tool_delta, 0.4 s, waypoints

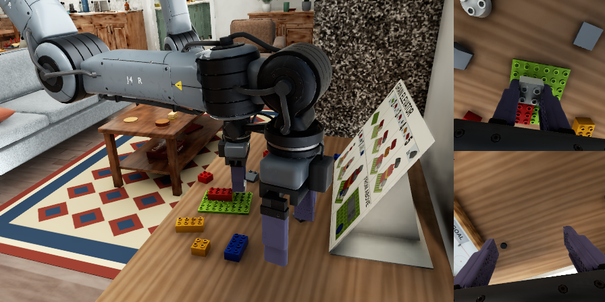R 71 308 407, 0 100 0, 50 0 86, 94. L 7 462 819, 0 100 0, -17 0 -99, 30. Base. Camera 1266, -2 41 91, 100 5 0

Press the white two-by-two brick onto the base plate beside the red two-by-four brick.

R500500500 L498500505500500500470 B500500500
